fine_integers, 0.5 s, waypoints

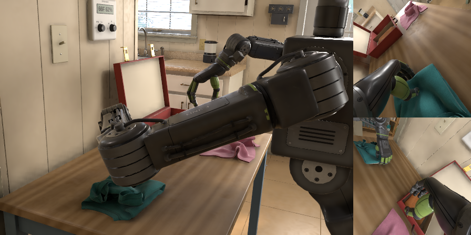R 370 -260 200, 0 0 -100, 91 42 0, 40, tips 15 20 124, 21 74 125, 4 74 125, -13 75 122, -27 76 109. L 460 33 18, 0 9 -100, 3 100 9, 32, tips 15 -23 124, 21 -70 125, 4 -70 125, -13 -71 121, -27 -73 109. Base. Camera 41 814 461, 35 -89 -27, -92 -38 4
36962,-25988,19999,-16932,-26457,17,3965,1475,1973,12429,2086,7442,12549,420,7434,12523,-1256,7482,12157,-2737,7650,10906,45982,3269,1839,-538,-31328,-1459,3181,1545,-2334,12435,2092,-7019,12499,409,-7011,12518,-1257,-7102,12129,-2740,-7306,10933,0,0,0

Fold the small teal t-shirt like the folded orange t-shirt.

36879,-25973,20077,-16872,-26529,22,3968,1485,2018,12434,2084,7370,12543,424,7366,12520,-1252,7435,12152,-2741,7627,10900,45906,3455,1439,-550,-31330,-1429,3176,1488,-2254,12430,2069,-7065,12519,420,-7008,12473,-1260,-7095,12133,-2742,-7326,10933,37,10,1
